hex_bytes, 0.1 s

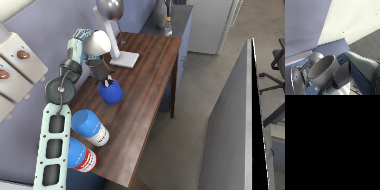R -231 325 467, 48 40 78, -22 -81 55, 72, tips 13 -10 103, 18 75 106, 3 75 106, -11 74 103, -23 71 92. Camera 1775, -11 81 57, 99 13 0

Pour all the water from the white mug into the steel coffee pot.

8008008008008008004A0800800800800800800800800800800800800800800800
